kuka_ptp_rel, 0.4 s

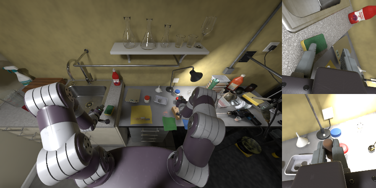R joints 23 41 41 93 -11 -69 1, 572 -367 1028, 94 -22 -26, -23 -97 0, 17. L joints 29 2 49 126 -21 -53 51, 417 310 1079, 82 12 -57, 52 -58 63, 51. Torso joints 821. Base. Head 0 48. Camera 21 0 1695, 67 0 -74, 0 -100 0

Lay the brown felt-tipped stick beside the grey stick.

R: PTP_REL {A1 -1.11, A2 -1.51, A3 0.84, A4 1.94, A5 0.80, A6 -0.18, A7 -1.61}
R: GRIP(12.8)
L: PTP_REL {A1 0.09, A2 0.02, A3 0.01, A4 0.00, A5 -0.09, A6 -0.03, A7 0.01}
